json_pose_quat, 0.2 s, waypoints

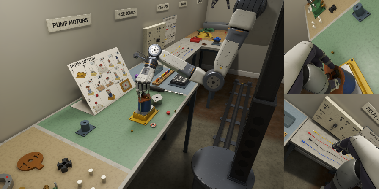R 305 -469 494, 0 0 -100, 100 0 0, 96, tips 15 -12 123, 21 106 124, 4 106 125, -13 107 122, -28 104 102. L 456 447 132, 0 3 -100, 2 -100 -3, 12, tips 15 -28 124, 15 -65 125, 7 -43 67, -10 -40 58, -22 -40 53. Camera 5 1210 608, 44 -76 -48, -86 -51 0
{"right": {"position": [0.305, -0.469, 0.494], "rotation": [0.000, 0.707, 0.707, 0.000], "gripper": 0.096, "thumb": [0.015, -0.012, 0.123], "index": [0.021, 0.106, 0.124], "middle": [0.004, 0.106, 0.125], "ring": [-0.013, 0.107, 0.122], "little": [-0.028, 0.104, 0.102]}, "left": {"position": [0.456, 0.447, 0.132], "rotation": [0.017, -1.000, -0.011, -0.002], "gripper": 0.012, "thumb": [0.015, -0.028, 0.124], "index": [0.015, -0.065, 0.125], "middle": [0.007, -0.043, 0.067], "ring": [-0.010, -0.040, 0.058], "little": [-0.022, -0.040, 0.053]}}

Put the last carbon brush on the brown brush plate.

{"right": {"rotation": [0.000, 0.712, 0.702, 0.000]}, "left": {"position": [0.456, 0.447, 0.135], "rotation": [0.023, -1.000, -0.009, 0.002], "gripper": 0.013, "index": [0.015, -0.066, 0.125], "middle": [0.007, -0.044, 0.072], "ring": [-0.010, -0.041, 0.062], "little": [-0.021, -0.039, 0.056]}}
